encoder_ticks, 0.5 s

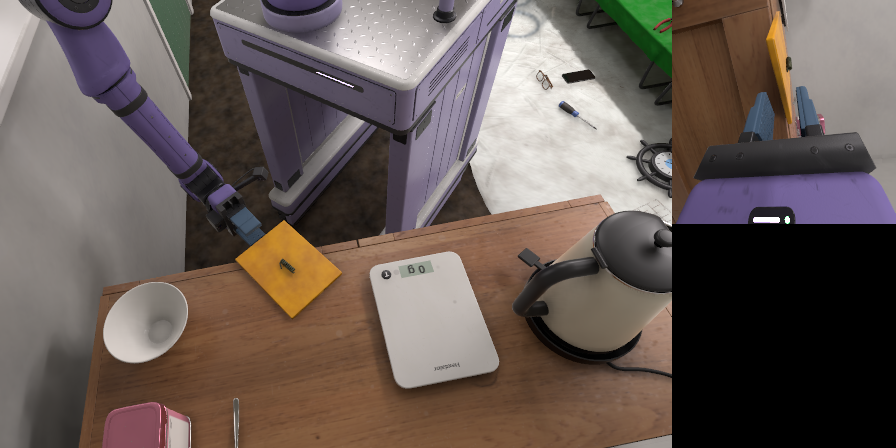R joints 7 77 12 111 -81 -79 80, 723 154 5, 20 98 -1, 0 1 100, 30. Camera 963 589 713, -41 -36 -84, -57 82 -7
2124,2925,2186,3309,1131,1147,2962,30

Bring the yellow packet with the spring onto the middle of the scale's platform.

2095,2931,2212,3281,1159,1176,2982,30
